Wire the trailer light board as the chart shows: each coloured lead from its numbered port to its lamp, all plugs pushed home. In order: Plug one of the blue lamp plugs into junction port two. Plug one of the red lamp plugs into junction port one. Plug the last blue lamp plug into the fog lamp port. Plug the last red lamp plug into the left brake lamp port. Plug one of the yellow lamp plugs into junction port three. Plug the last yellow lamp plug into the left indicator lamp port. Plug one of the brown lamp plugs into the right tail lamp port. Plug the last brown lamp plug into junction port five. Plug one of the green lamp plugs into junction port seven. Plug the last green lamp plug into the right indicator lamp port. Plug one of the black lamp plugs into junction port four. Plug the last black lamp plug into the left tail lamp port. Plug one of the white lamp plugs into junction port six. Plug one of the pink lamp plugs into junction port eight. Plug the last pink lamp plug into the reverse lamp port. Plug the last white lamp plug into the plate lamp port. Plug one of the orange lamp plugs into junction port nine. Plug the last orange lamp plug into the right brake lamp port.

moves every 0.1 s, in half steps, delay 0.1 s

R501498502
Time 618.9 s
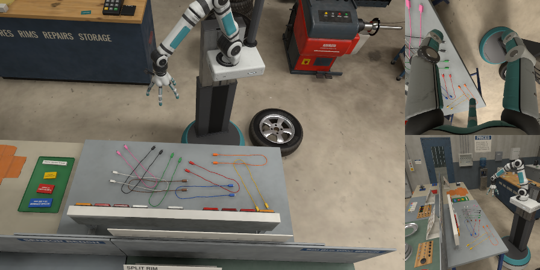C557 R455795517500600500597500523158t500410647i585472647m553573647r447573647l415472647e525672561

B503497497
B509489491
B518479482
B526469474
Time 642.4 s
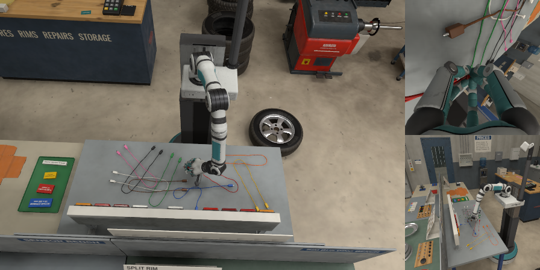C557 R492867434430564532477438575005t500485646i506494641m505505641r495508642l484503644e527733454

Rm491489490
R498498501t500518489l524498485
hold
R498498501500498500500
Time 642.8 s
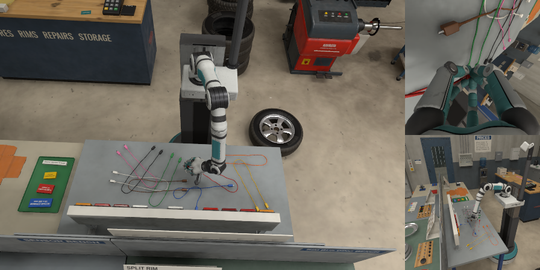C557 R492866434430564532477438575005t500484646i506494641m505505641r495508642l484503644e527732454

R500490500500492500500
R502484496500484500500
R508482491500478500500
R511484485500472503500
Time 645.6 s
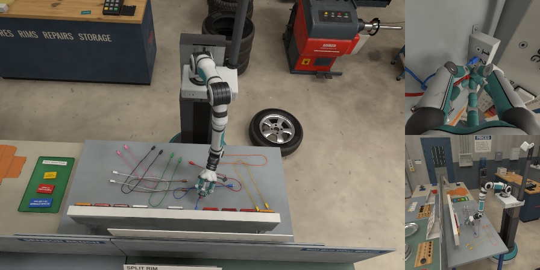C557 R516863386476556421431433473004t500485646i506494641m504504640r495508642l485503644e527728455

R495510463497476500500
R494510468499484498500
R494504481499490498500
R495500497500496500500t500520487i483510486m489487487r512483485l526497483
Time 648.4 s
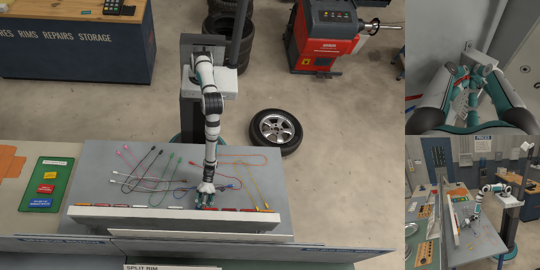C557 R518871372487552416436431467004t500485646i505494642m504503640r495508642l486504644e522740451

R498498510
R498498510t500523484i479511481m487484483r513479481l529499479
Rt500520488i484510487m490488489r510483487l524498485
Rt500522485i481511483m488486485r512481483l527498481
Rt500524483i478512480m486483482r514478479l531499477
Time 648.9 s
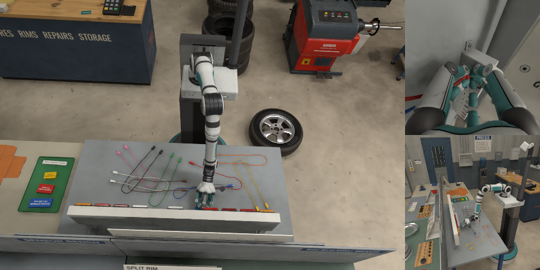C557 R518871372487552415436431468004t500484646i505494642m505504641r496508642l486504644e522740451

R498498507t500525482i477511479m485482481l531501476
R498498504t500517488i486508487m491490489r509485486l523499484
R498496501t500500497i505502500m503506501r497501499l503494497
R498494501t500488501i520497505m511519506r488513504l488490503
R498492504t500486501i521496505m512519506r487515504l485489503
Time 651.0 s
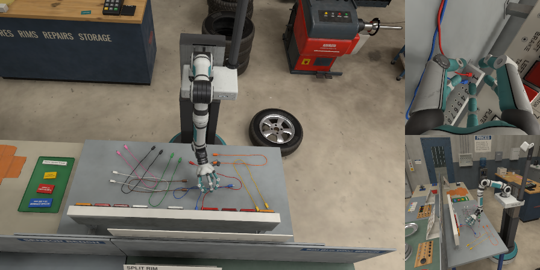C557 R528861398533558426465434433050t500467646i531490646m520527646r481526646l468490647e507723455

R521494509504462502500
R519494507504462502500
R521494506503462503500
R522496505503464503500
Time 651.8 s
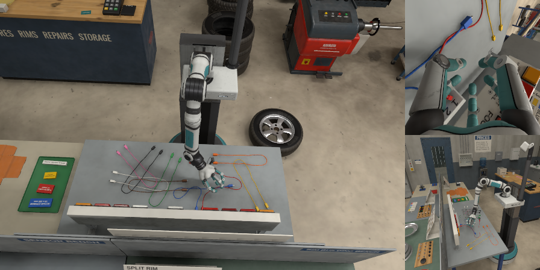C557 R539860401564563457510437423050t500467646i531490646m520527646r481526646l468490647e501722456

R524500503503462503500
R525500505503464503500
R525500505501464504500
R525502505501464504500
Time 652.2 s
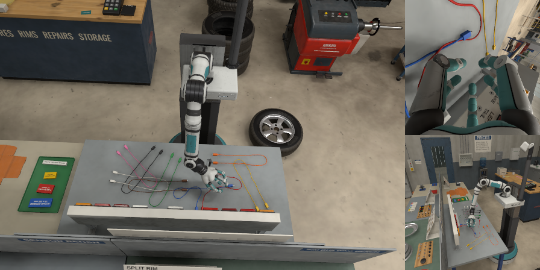C557 R545860402572566477533439428050t500467646i531490646m520527646r481526646l468490647e503725455

R524504506500464503500
R525504505500464503500
R525506505501466504500
R522508505501470504500
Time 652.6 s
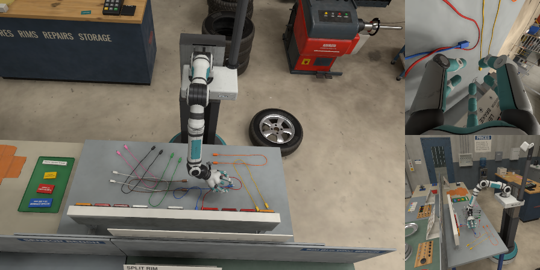C557 R551861403573568497553441440050t500467646i531490646m520527646r481526646l468490647e507729453

R518512506500478503500
R514510504500484500500
R505506503500490500500
hold
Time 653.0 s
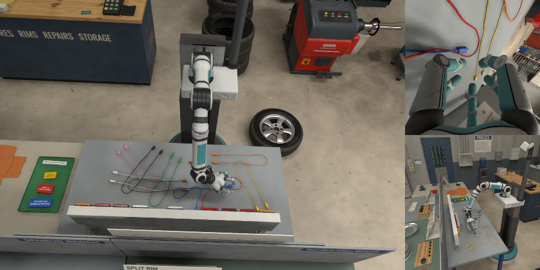C557 R555864404571569509563442449050t500467646i531490646m520527646r481526646l468490647e509734452

hold
R509500513500498500500
R521504524500496500500
R526520530500496500500
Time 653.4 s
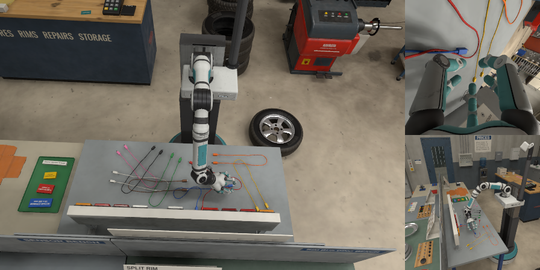C557 R556865406571570511564442450050t500467646i531490646m520527646r481526646l468490647e511733452

R522534529500496500500
R514540520
R505536509499498498500t500501500i499500500m499499500r501499500l502501500
R498526504t500502499i497501499m499498499r502498499l503501499
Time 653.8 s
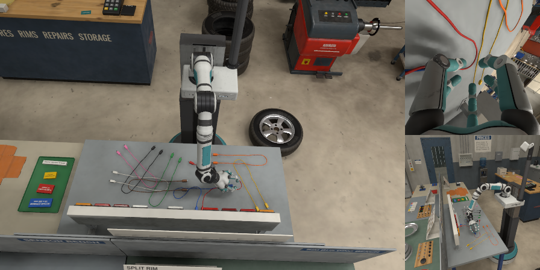C557 R561872411571570513566442451050t500467646i531490646m520527646r481526646l468490647e514740451

R497516503t500508497i488504496m493491496r507491496l512504495
R497510503t500502500i498501500m499499500r501498500l503501500
R496508501t500504501i498501501m498498501r501498501l503501501
R496506501t500505502i497501502m498497502r502497502l503501502
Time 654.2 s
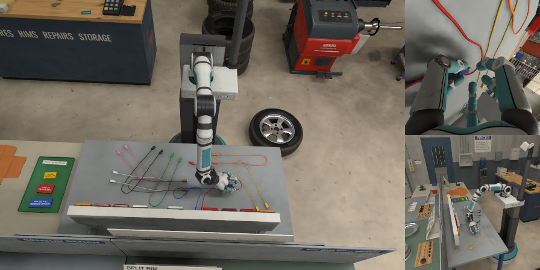C557 R561876411571569513566442452039t500472645i525492645m516523645r484522645l475492645e513743450

R494504502t500509501i492502501m495493501r505493501l507502501
Rt500510500i490503500m494491500r507491500l509502501
R497500503t500501499i494502499m495492499l501499500
Rt500513493i484505491m491487491r510487491l517503491
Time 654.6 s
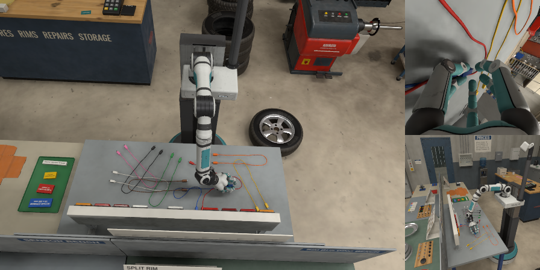C557 R560877411571569512566442452023t500479647i518494647m512516647r489515647l480496647e513743450

R498498501t500523487i473509481m484478482r516478481l530506480
R498492501t500529483i469510475m482475476r518475475l536507473
R498484501t500525484i477509480m485480481r515480480l533502476
R501468502i478510481m486483483l532500477
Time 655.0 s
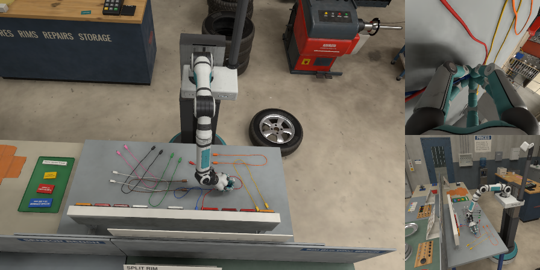C557 R560877411571569512566442452005t500485645i506494641m505504639r496508642l486504643e513742450

R504456505
R505454503r513478480
R504460502
R501474502
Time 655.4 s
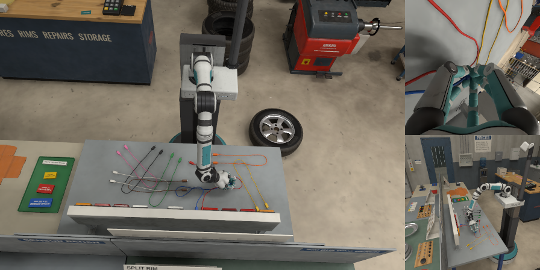C557 R561868411571569512566442452004t500485645i506494641m505504639r496509641l487504643e514734452

hold
hold
hold
R494488500500508500500
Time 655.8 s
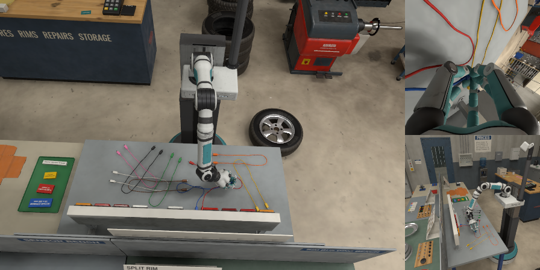C557 R561866411571569512566442452004t500484645i506494641m505504639r497509641l487504643e514733452

R490478498500516497500
R484474493500524497500
R481474490500530497500
R479472484499534496500
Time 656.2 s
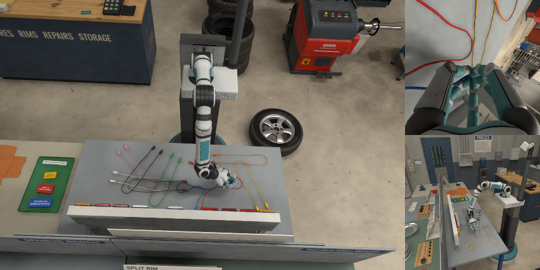C557 R559861409573568500555441441004t500484645i506494641m505504639r497509641l487504643e511727454

R474474482500534494500r513478480l530497478
R473476481499536496500
R473476481499536496500
R473478481499536496500
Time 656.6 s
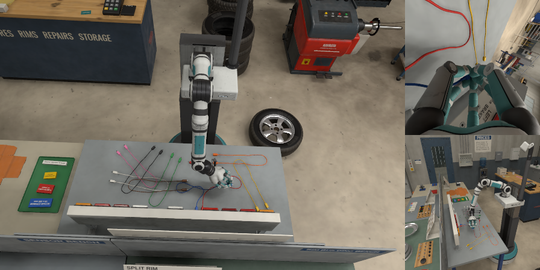C557 R553856403573566480535439429004t500484645i506494641m505503639r497509641l487504643e508721456

R473480478497536497500
R475480480496536495500
R475480480498536494500
R473480478499536496500
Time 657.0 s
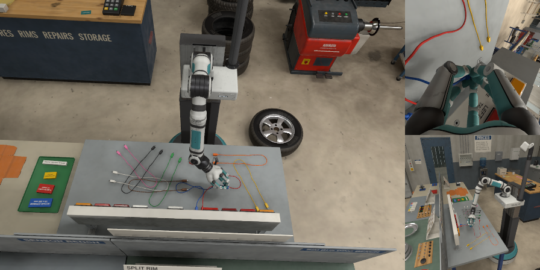C557 R547852398566563459512437423004t500484645i506494641m505503639r497509641l487504643e507717458

R472480476497536497500
R475482477496536498500
R475482477496536498500
R475482474495536497500
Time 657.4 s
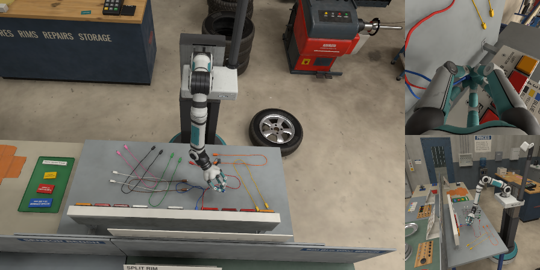C557 R541848391554561441490436424004t500484645i506494641m505503639r497509641l487504643e508713460

R474484475496536495500
R475484474496536498500
R475484474496538498500
R475484471496538498500
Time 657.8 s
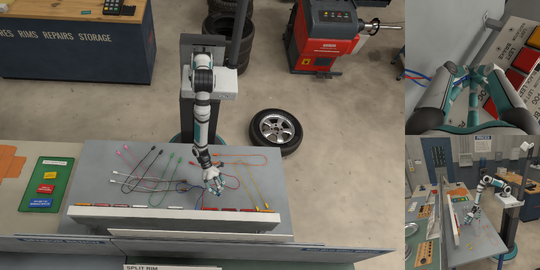C557 R536845385537558427468434432004t500484645i506494641m505503639r497509641l487504643e511712461

R476484468496536498500
R477486467494536500500l531496478
R477488467494536500500
R477490467496536501500
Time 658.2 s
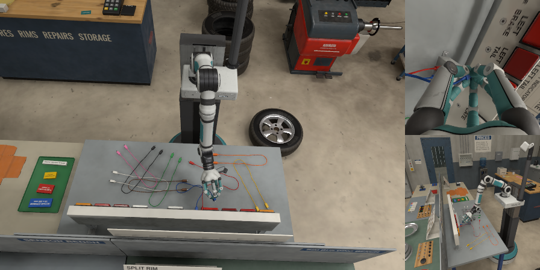C557 R530842377516555418450432446004t500484645i506493641m505503639r497509641l487504643e516712461

R476490463496536501500
R479492460494534500500
R485496460496530501500
R490500464497524500500
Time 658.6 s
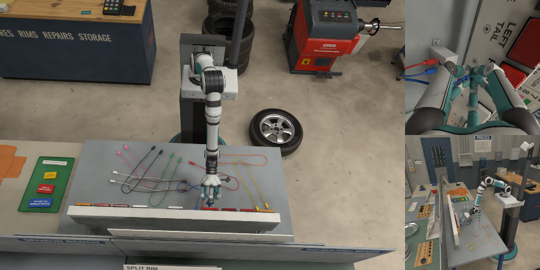C557 R525841368494552415439431462004t500484645i506493641m505503639r497509641l487504643e522715460

R494502471497518500500
R495502485498510501500
hold
R498496501
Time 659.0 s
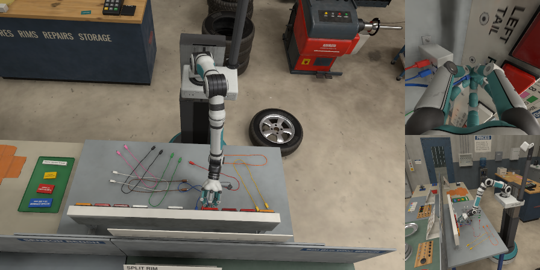C557 R524842363487551415436430468004t500484645i506493641m505503639r497509641l487504643e524717459

hold
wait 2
R500508497504504499500
R502516493507506499500
R505516490504502499500t501525483l531495478
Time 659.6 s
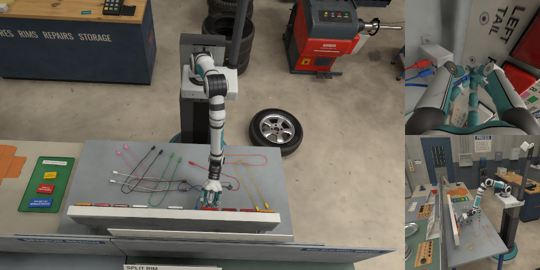C557 R525843363486553416435431468004t500484645i506493641m505503639r497509641l487504643e525719459

R505514490502500499500
R502508490
R501506492
R499502493
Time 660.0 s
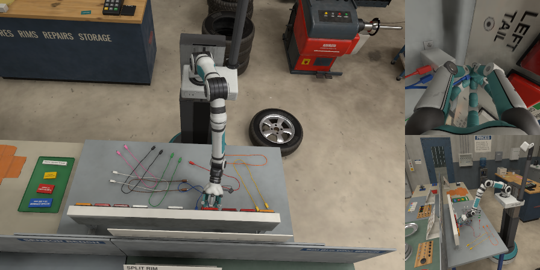C557 R526847360485554417435432467004t500484645i506493641m505503639r497509641l487504643e525722457

R498500494
R498498494
R498496494
hold
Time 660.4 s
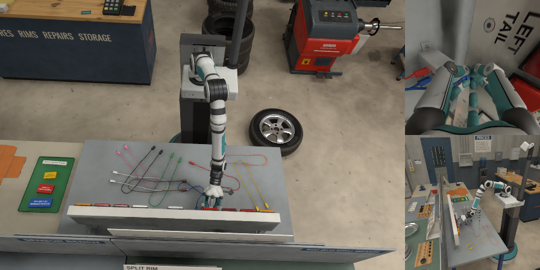C557 R526847358485554417435432467004t500484645i506493641m505503639r497508641l487504643e525723457

hold
hold
R497498497497500500500
R498498494t501525483i478512481l531494478
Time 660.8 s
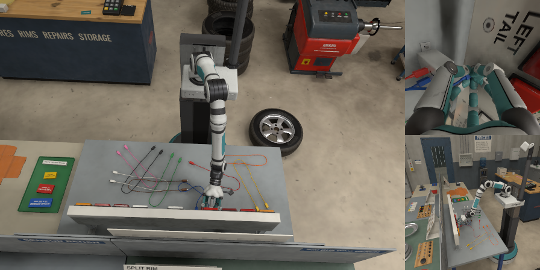C557 R526847358485554417435432467004t500484645i506493641m505503639r497508641l487504643e525723457

R498498491496500501500
R498498488494500500500
R498498486494500500500
R497498481493500501500l531499477
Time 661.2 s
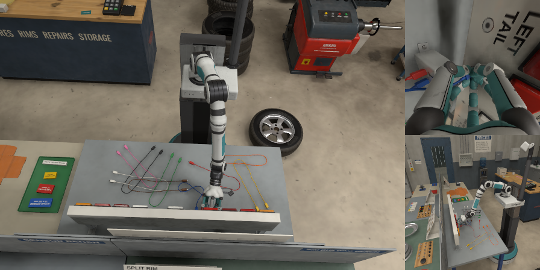C557 R526847357485552416435431469004t500484645i506493640m505503639r497508641l487504643e525725456

R497498479
R496498477
R496498483
Rt500524483
